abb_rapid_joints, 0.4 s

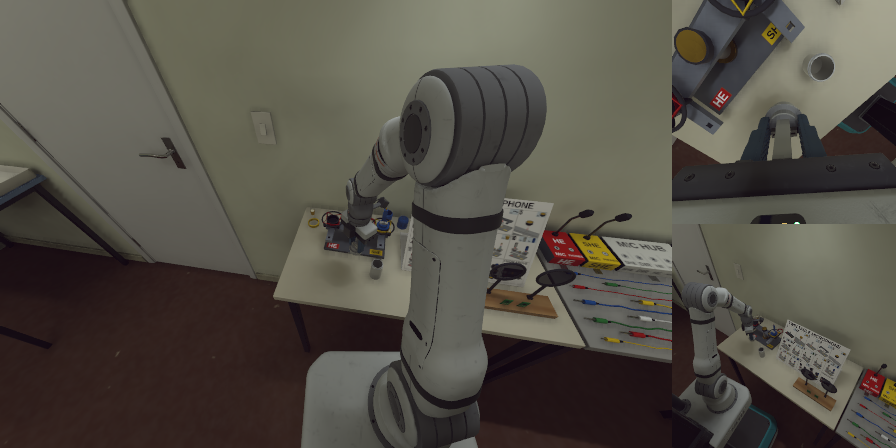R joints -12 19 124 0 37 65, 472 87 151, 1 0 -100, -80 -60 0, 31. Torso joints 486. Base. Camera 4 151 739, 69 0 -72, 1 -100 0
MoveAbsJ [-12.0,18.6,123.7,-0.3,37.5,65.0], vmax, fine, tool0;
g_MoveTo 31.5;
Set_torso [486.4];
Set_base [0.0,0.0,0.0];

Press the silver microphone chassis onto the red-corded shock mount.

MoveAbsJ [-14.2,24.6,109.8,-0.2,45.5,49.0], vmax, fine, tool0;
g_MoveTo 22.4;
